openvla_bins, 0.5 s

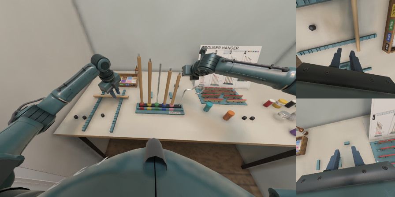R 228 -142 580, 1 -6 100, 100 0 -1, 35. L -189 -25 586, 6 61 79, 46 -72 52, 25. Base. Head 3 46. Camera 1283, 0 -70 -72

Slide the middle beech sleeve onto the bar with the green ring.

128 128 128 128 128 128 80 117 108 154 98 129 62 58 128 128 128 128 128
